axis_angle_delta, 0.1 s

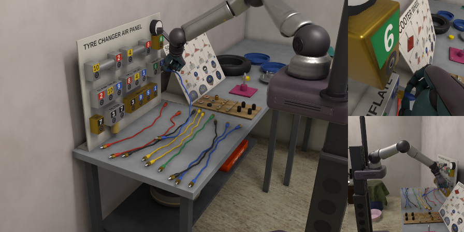R 705 -158 990, 47 15 -87, -1 -98 -17, 2, tips 16 34 107, 18 57 108, 6 45 62, -10 42 56, -22 41 51. Base. Camera -173 1310 1616, 44 -78 -45, -87 -50 1

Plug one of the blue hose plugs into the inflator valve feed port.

position: 1.2 0.3 0.5; rotation: 0.06 -0.98 0.18 0.5; gripper: 0.0; thumb: 0.3 1.6 -0.9; index: 0.3 -1.4 -0.9; middle: 0.0 -0.1 0.1; ring: 0.0 0.0 0.0; little: 0.1 -0.1 0.1
